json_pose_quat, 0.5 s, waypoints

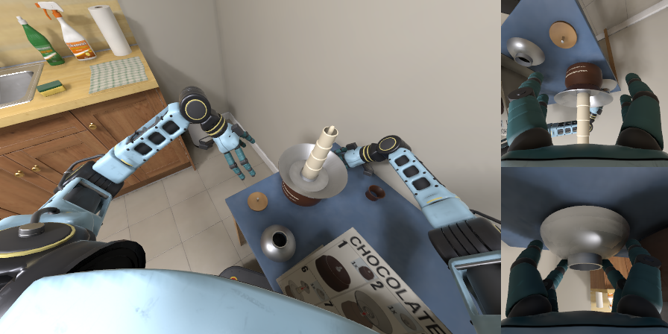R 649 -205 804, 30 53 -80, -87 49 0, 112, tips 18 -66 131, 19 66 131, -19 34 136, -19 -33 137. L 452 117 957, 13 -51 -85, 97 25 0, 112, tips 18 66 131, 19 -66 131, -19 -66 131, -19 66 131. Base. Camera 126 19 1367, 57 15 -80, 26 -97 0
{"right": {"position": [0.649, -0.205, 0.804], "rotation": [0.276, -0.480, 0.817, 0.160], "gripper": 0.112, "thumb": [0.018, -0.066, 0.131], "index": [0.019, 0.066, 0.131], "middle": [-0.019, 0.034, 0.136], "ring": [-0.019, -0.033, 0.137]}, "left": {"position": [0.452, 0.117, 0.957], "rotation": [0.217, 0.589, 0.760, -0.168], "gripper": 0.112, "thumb": [0.018, 0.066, 0.131], "index": [0.019, -0.066, 0.131], "middle": [-0.019, -0.066, 0.131], "ring": [-0.019, 0.066, 0.131]}, "base": [0.000, 0.000, 0.000]}

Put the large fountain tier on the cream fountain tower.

{"right": {"position": [0.664, -0.246, 0.840], "rotation": [0.284, -0.413, 0.855, 0.135], "middle": [-0.019, 0.014, 0.133], "ring": [-0.019, -0.013, 0.134]}, "left": {"rotation": [0.215, 0.590, 0.760, -0.169]}, "base": [0.000, 0.000, 0.001]}
